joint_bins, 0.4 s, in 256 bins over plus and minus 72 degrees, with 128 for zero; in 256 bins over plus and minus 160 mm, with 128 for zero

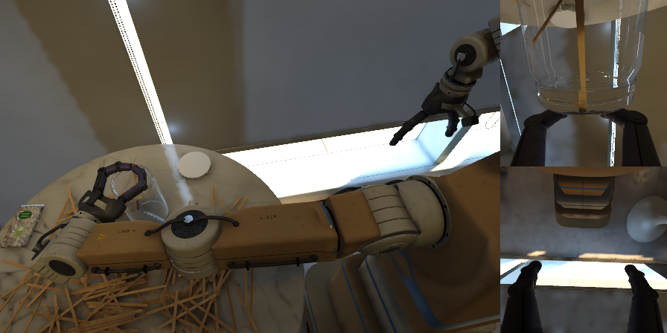R joints 133 -10 -86 93 -84 37 107, 284 13 167, 0 0 -100, 0 100 0, 126, tips 0 -74 146, 0 74 147. L joints 11 88 -20 18 -35 105 -44, 314 704 190, 86 -51 -6, 51 86 0, 0, tips 0 9 130, 0 -8 131. Torso joints 315. Camera -140 518 728, 59 -10 -80, -19 -98 -1

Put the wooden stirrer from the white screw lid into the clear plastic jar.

128 128 128 128 128 128 128 255 128 128 128 128 128 128 128 125 128 127 134 128 131 0 128 128 128 128 128 128 128
